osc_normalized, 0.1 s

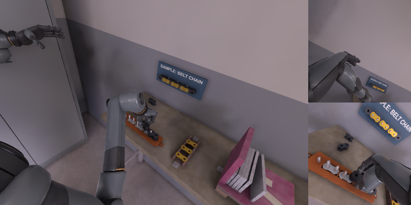R 523 -366 60, -4 4 -100, 85 -53 -6, 14, tips 17 31 123, 25 61 124, 6 62 124, -13 42 57. L 628 126 364, -3 -98 -19, -92 10 -39, 96, tips 17 13 122, 29 -106 123, 6 -107 125, -18 -107 121. Base. Camera 33 -461 568, 80 10 -60, 20 -97 10

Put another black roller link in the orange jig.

[0.001, 0.000, -0.037, 0.002, -0.001, 0.010, 1.00, 0.000, 0.000, 0.000, 0.000, 0.000, 0.000, 0.000, 0.000, 0.000, 0.000, 0.000, 0.000, 0.000, 0.000, 0.000, 0.000, 0.000, 0.000, -1.00, 0.000, 0.000, 0.000, 0.000, 0.000, 0.000, 0.000, 0.000, 0.000, 0.000, 0.000, 0.000, 0.000, 0.000, 0.000]
